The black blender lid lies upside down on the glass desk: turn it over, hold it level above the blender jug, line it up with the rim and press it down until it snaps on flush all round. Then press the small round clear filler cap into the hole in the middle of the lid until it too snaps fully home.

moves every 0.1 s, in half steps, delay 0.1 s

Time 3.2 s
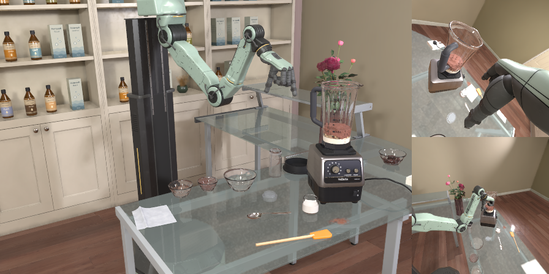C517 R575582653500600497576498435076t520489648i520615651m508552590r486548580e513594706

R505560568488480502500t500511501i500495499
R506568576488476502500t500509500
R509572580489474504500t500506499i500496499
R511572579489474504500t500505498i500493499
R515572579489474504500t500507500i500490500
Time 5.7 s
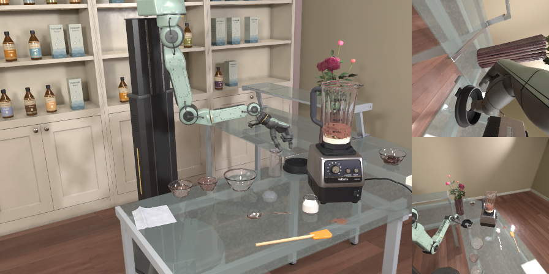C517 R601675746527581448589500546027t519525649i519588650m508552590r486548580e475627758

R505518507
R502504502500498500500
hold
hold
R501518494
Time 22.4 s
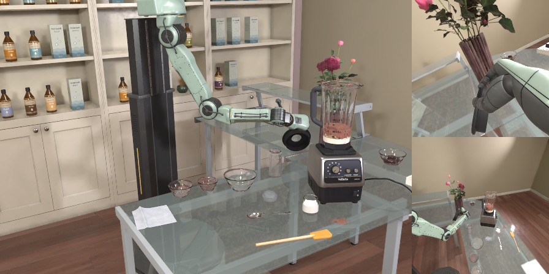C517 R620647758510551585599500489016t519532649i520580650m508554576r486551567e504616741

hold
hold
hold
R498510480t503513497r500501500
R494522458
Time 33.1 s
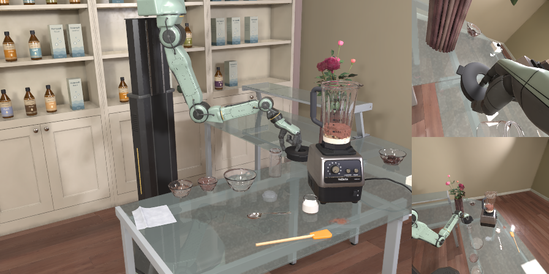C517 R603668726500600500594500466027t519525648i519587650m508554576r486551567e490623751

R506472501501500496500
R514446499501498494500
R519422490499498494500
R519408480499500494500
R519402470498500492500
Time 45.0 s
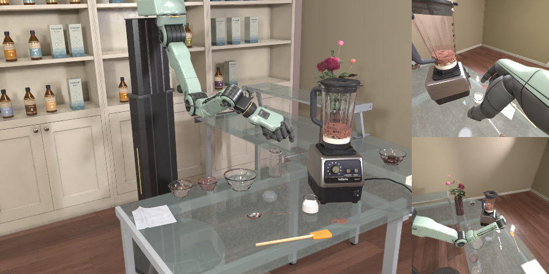C517 R567626625538584539577495436055t519505649i519607650m508552589r487548580e486602696

R457598510509510496500
R460598512509508496500
R460598512507510497500
R463598511507510497500
R469596510506510497500
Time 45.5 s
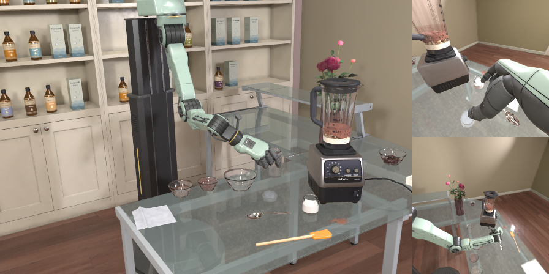C517 R556653628544579542571498429055t519505649i519607650m508552589r487548580e478610704

R476590511506512497500
R482580512506510497500
R488566510504508497500
R492554510502508500500
R495544507502508500500
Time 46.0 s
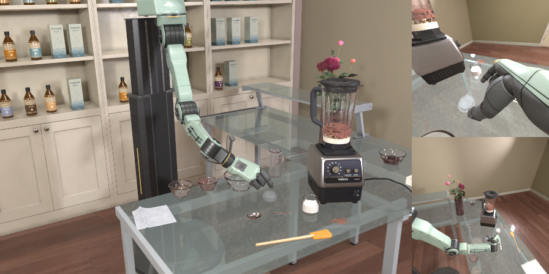C517 R551674631550576542564500423055t519505649i519607650m508552589r487548580e475613707

R499528504
hold
hold
R500500500
hold
R507508505
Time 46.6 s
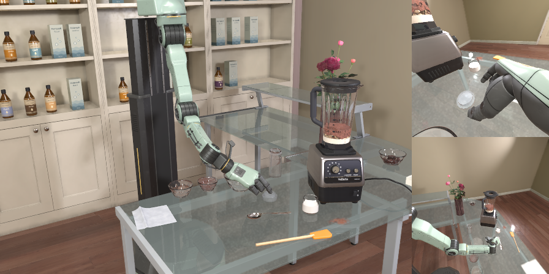C517 R551678631551576541563500422055t519505649i519607650m508552589r487548580e475613708

R517524513
R524536520
R529542523
R529542523
R527538521
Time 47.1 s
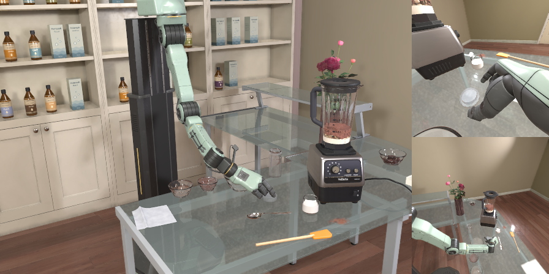C517 R557686636551575541563500422055t519505649i519607650m508552589r487548580e478612707

R521532516
R517524513
R508514509
R503506504
hold
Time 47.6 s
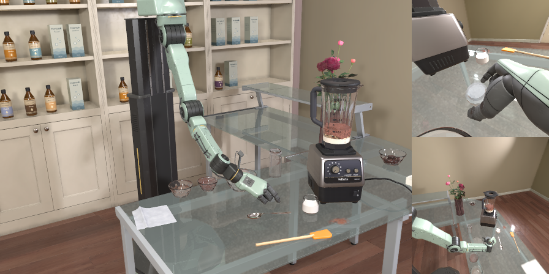C517 R561692639551576541563500422055t520505649i519607650m508552589r487548580e481611707

Rt499500500
hold
Rt499504500i500497500
R502502502t499507500i500493500
Rt499511500i500490500
Rt499512500i500488500
R500502502t499511500i500489500
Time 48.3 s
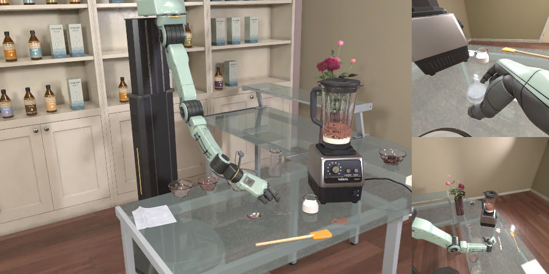C517 R562692639551576541563500422045t521512649i520600650m508552589r487548580e481611706

Rt499502500i500497500
Rt499506499i500493499m500500497r500501497
Rt499511499i501489499m500499496r500500496
Ri501488499
Rt499514499i501487499m500500496r500500497
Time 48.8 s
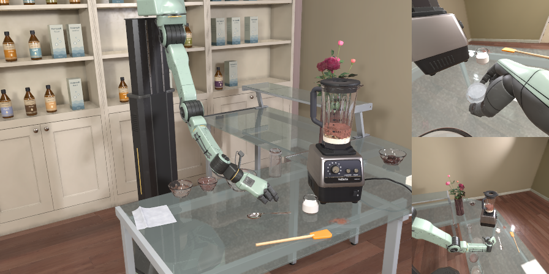C517 R562692640551576541563500422038t521516649i520594650m508552586r487548577e481611707

Ri501487499m500500496r500500497
Rm500500496r500500497
Rm500500496r500501497
Rm500500496r500501497
hold
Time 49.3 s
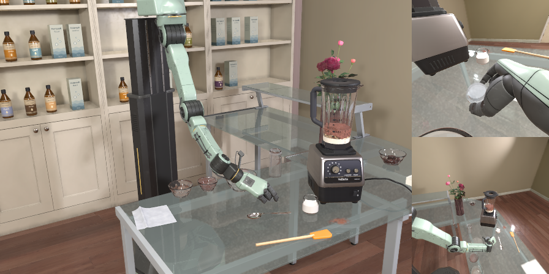C517 R562692640551576541563500422037t521517649i520594650m508552581r487549573e481611707

Rt500514498m500501497r500501497
hold
hold
R500494500m500502499r500501498
R500480500
R500460500
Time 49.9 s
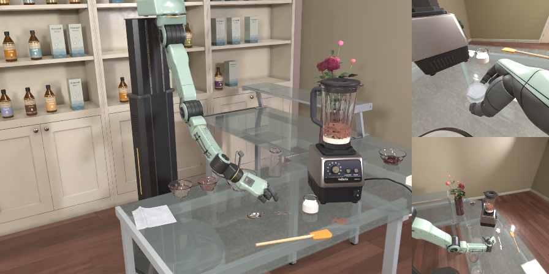C517 R562691640551576541563500422038t520517649i519594650m508554576r487551568e480612708

R498444502
R500436502
R500440502
R500456500
R500480498502500500500
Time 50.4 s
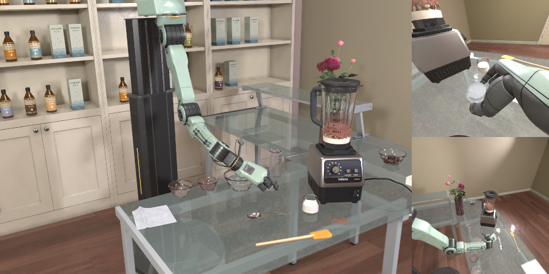C517 R561676640551576541563500422038t520517649i519594650m508554576r487551567e477616715

hold
R500500500
hold
R504484499496498501500
R507458497489494504500
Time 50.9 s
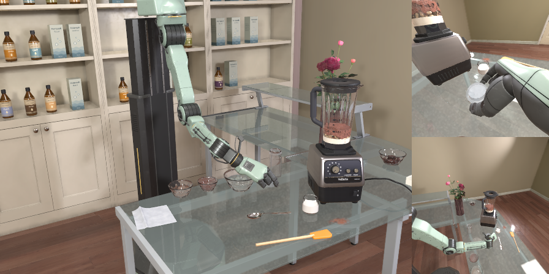C517 R561675640551576541563500422038t520517649i519594650m508554576r487551567e477616715

R511432496481490508500
R515412495475490509500
R517402495472490512500
R521398494472490512500
R525396491472490512500
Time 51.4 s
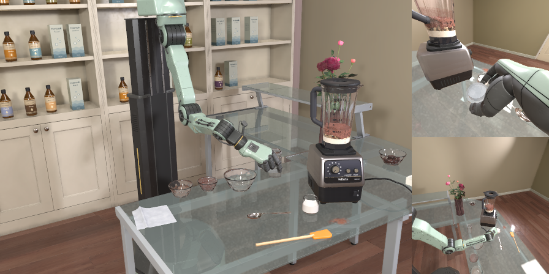C517 R565653638541587527569489429038t520517649i519594650m508554576r487551567e480617717

R527396491470490514500
R527398493470490514500
R529398492470492512500
R529400492470494512500
R529398492468494512500
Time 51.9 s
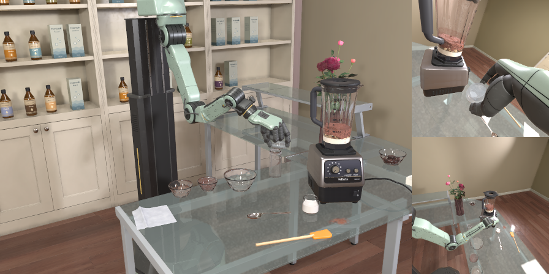C517 R572625634529596503576479439038t520517649i519594650m508554576r487551567e488612713

R529400494468494512500
R532402496468496512500
R532400496468496512500
R532400498468498512500
R535402499468498512500
